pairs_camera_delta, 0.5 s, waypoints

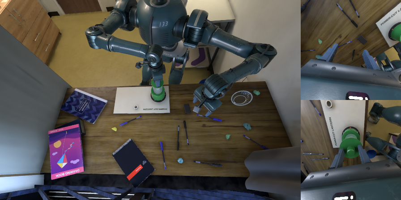R 38 -108 776, 9 43 90, -15 -88 44, 43. L 250 35 675, 9 43 90, -55 -73 41, 77. Base. Camera 839, -9 -43 -90

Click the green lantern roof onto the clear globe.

R: position x=-18 y=-49 z=-31 | base forward=+0 left=+0 turn_left=+0.0
